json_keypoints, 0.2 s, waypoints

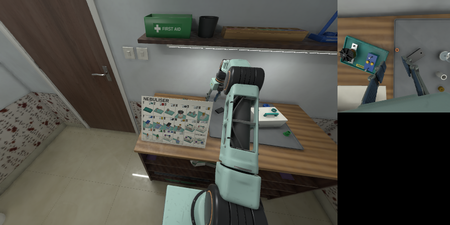R 717 -92 125, 13 3 -99, 24 -97 0, 55. Base. Camera 0 146 683, 69 9 -72, 13 -99 0
{"arm": {"points": [701.6, -95.9, 243.8, 708.5, -55.6, 124.8, 726.4, -128.9, 125.0]}, "base": [0.0, 0.0, 0.000]}

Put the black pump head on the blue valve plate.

{"arm": {"points": [701.0, -107.3, 241.6, 715.4, -66.6, 122.8, 721.2, -145.9, 123.0]}, "base": [0.0, -0.2, 0.000]}
